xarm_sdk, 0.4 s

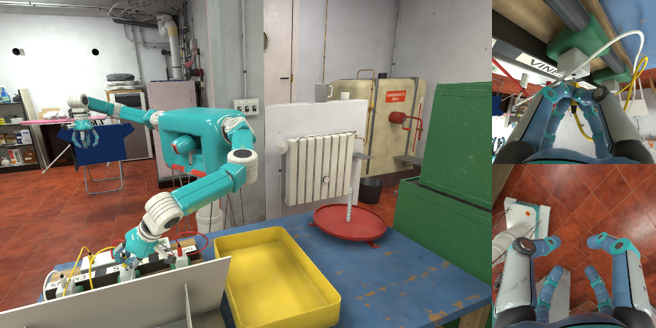R 378 -435 287, 0 0 -100, -54 -84 0, 48, tips 0 -31 123, 31 0 123, 0 30 123, -30 0 123. L 614 356 117, 24 -59 -77, 44 77 -46, 4, tips 0 2 120, 6 0 122, 0 -15 121, -14 0 121. Base. Camera 877 995 569, -74 -61 -30, -63 78 -3
right.set_servo_cartesian([377.7, -434.9, 287.4, 180.0, -0.2, -32.5])
right.set_gripper_position(323)
right.move_thumb(0.0, -30.8, 123.3)
right.move_index(30.5, 0.0, 123.1)
right.move_middle(0.0, 30.5, 123.2)
right.move_ring(-30.3, 0.0, 123.5)
left.set_servo_cartesian([614.2, 355.5, 117.2, -149.1, 26.4, 165.2])
left.set_gripper_position(25)
left.move_thumb(0.0, 2.4, 119.9)
left.move_index(5.6, 0.0, 122.3)
left.move_middle(0.0, -14.6, 120.6)
left.move_ring(-14.3, 0.0, 120.7)
base.move(0.0, 0.0, 0.0)

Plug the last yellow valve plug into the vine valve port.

right.set_servo_cartesian([377.3, -434.8, 287.6, 180.0, -0.3, -32.5])
right.move_thumb(0.0, -30.0, 123.1)
right.move_index(29.8, 0.0, 123.1)
right.move_middle(0.0, 30.9, 123.3)
right.move_ring(-30.5, 0.0, 123.5)
left.set_servo_cartesian([613.7, 354.7, 104.0, -149.6, 26.3, 165.4])
left.set_gripper_position(0)
left.move_thumb(0.0, -18.1, 103.4)
left.move_index(-28.0, 0.0, 90.3)
left.move_middle(0.0, 15.8, 97.1)
left.move_ring(15.7, 0.0, 97.1)
